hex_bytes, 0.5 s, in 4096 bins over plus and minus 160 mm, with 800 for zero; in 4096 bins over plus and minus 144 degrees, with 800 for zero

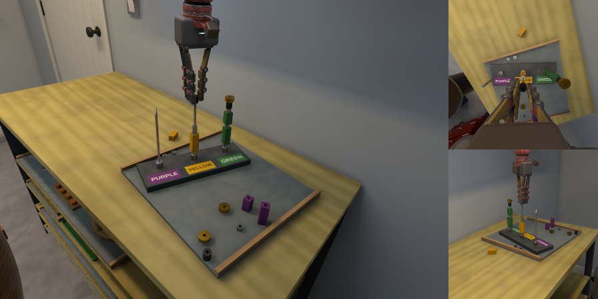R -54 261 654, 0 100 0, 87 0 49, 15. Base. Camera 496, 4 54 84, 100 -8 0

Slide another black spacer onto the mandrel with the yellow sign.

7FA80788A800800800E90800800800
